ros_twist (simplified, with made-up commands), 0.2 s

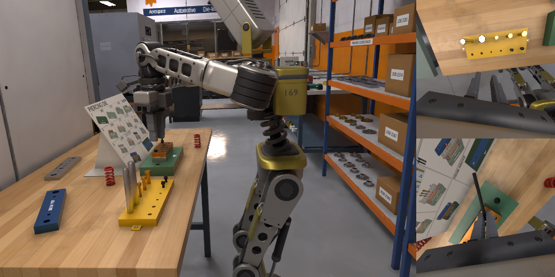R 436 -79 978, 7 -6 -100, -69 -73 0, 5. L 335 385 1083, 0 0 -100, -34 -94 0, 23. Base. Camera 128 1194 1283, 8 -96 -25, -100 -8 -4

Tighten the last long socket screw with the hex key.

right_twist: {linear: {x: 0.003, y: -0.004, z: -0.003}, angular: {x: 0.00, y: -0.01, z: -0.05}}
right_gripper: {position: 0.000}
left_twist: {linear: {x: 0.000, y: 0.000, z: 0.000}, angular: {x: 0.00, y: 0.00, z: 0.00}}
left_gripper: {position: 0.023}
cmd_vel: {linear: {x: 0.000, y: 0.000}, angular: {z: 0.00}}
